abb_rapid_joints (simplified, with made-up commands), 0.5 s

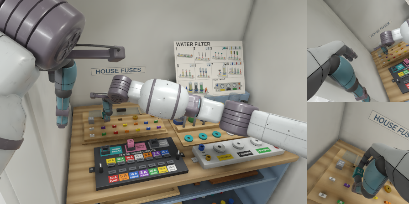R joints 96 2 -70 64 29 -75 72, 931 180 72, 8 14 -99, 98 -19 6, 9, tips 24 36 133, 27 77 135, 9 54 80. L joints 79 72 -14 134 68 -95 38, 575 360 410, 25 9 -96, -97 9 -24, 119, tips 22 14 152, 30 -130 154, 6 -130 154. Torso joints 452. Base. Camera 132 362 650, 75 -41 -52, -44 -90 7
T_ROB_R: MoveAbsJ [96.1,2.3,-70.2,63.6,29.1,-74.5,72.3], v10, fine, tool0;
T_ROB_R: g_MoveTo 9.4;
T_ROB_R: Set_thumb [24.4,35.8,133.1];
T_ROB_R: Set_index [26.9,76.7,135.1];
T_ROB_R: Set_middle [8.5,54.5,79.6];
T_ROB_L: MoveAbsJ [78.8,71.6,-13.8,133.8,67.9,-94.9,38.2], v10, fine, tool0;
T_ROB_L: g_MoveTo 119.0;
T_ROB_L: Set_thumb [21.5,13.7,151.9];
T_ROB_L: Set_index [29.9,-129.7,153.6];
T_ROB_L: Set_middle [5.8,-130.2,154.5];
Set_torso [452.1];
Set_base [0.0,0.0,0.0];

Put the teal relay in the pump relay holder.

T_ROB_R: MoveAbsJ [93.4,5.0,-71.8,82.3,27.1,-87.6,81.7], v300, fine, tool0;
T_ROB_R: g_MoveTo 0.0;
T_ROB_R: Set_thumb [25.5,45.6,129.6];
T_ROB_R: Set_index [28.4,66.8,130.7];
T_ROB_R: Set_middle [8.5,55.5,78.1];
T_ROB_L: MoveAbsJ [78.7,71.6,-13.9,133.8,67.8,-94.9,38.2], v10, fine, tool0;
